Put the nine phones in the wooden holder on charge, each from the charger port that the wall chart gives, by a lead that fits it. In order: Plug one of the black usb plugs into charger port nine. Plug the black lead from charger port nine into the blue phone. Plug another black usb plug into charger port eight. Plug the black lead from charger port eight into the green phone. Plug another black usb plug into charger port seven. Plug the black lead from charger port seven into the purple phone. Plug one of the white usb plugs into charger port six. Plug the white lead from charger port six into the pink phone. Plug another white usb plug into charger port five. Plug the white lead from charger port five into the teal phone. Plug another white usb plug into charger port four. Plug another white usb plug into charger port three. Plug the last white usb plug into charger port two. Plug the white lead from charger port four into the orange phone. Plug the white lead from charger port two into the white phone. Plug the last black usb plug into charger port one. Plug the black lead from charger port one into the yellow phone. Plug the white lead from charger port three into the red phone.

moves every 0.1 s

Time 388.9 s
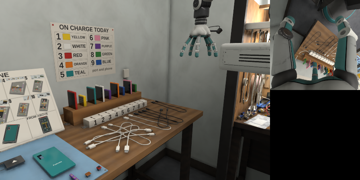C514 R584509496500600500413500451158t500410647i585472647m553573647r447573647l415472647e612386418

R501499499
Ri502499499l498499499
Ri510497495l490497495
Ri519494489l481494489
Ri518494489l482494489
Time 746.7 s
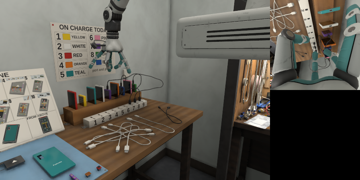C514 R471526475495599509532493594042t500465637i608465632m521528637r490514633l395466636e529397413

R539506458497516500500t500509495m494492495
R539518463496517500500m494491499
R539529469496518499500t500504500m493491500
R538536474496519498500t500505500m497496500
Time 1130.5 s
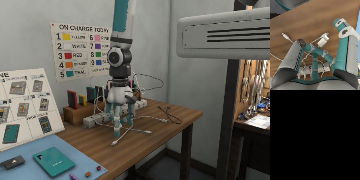C514 R484571411500600500410500543005t500498633i580474647m505508635r489516645l460487656e507409399

Rr504494500l516505497
Rr504495500l515505496
Rr504495500l515505495
Rr504495500l515505495
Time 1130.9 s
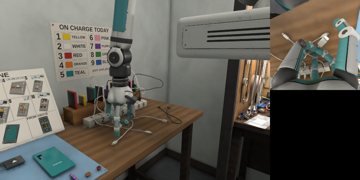C514 R484571411500600500410500543002t500496634i580474647m505508635r493511646l478493652e507409399

Rr502497501l514504495
Rl510503496
hold
hold
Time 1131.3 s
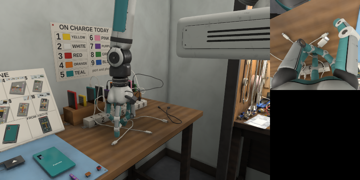C514 R484571411500600500410500543000t500498632i580474647m505508635r494510648l490496648e507409399

hold
Rr500499499
hold
Rt500509494i494502501m497494499r499500499l500501499
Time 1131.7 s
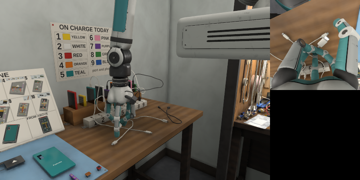C514 R484571411500600500410500543000t500498632i580474647m505508635r494510647l491496648e507409399

Rt500499506i485505503m497494500
Ri485505503
Rt500496507i490503503m497494500
Rt500493508i492502503m498496500l501501499
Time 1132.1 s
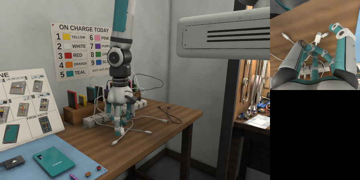C514 R484571411500600500410500543001t500497638i566479650m505507639r492511647l489496648e507409399

Rt500492508i492502503m498497500
Rt500492507i490503502m499498501
Ri489504502m499499502
Ri488504501
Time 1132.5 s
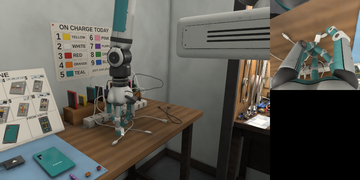C514 R484571411500600500410500543004t500490645i558481652m504505640r492511647l488496648e507409399

Ri489504501m501502503
Ri488504500m502503504
Ri489504500m502504504
Ri489504500m502504504
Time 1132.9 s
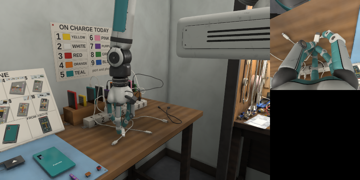C514 R484571411500600500410500543007t500488646i544486653m506507645r492511647l488496648e507409399

Ri489503499
Ri489503499
Ri489503498
Ri490504498
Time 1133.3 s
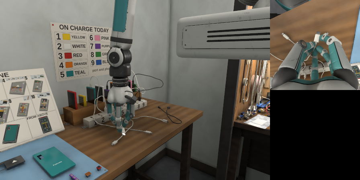C514 R484571411500600500410500543009t500488646i531490652m507510647r492511647l488496648e507409399

Ri490504498
Ri490503498
Ri490503498
Ri490503497
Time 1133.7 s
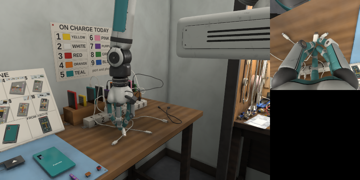C514 R484571411500600500410500543009t500488646i521494650m507510647r492511647l488496648e507409399

Ri490503497
Ri492502497
Ri492502497
hold
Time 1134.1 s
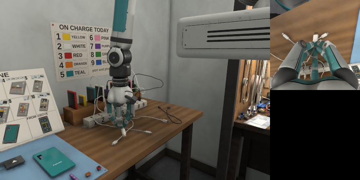C514 R484571411500600500410500543009t500488646i512496648m507510647r492511647l488496648e507409399

Ri497501499
hold
hold
Ri498501499
